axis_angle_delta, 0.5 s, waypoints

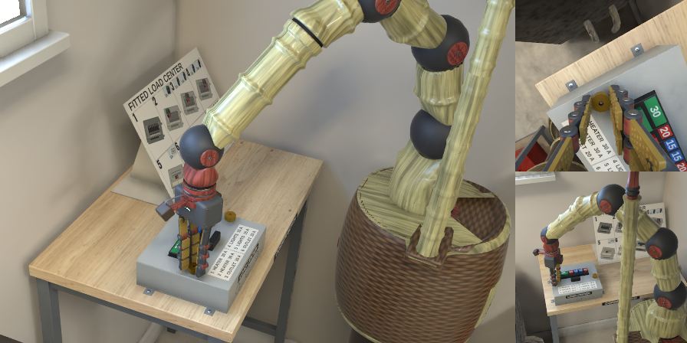R 391 454 93, 0 0 -100, 94 -33 0, 24. Camera -98 1357 975, 32 -78 -53, -90 -43 10

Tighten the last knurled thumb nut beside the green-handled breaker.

position: 0.0 0.0 0.0; rotation: -0.13 0.10 -0.99 0.8; gripper: 3.9
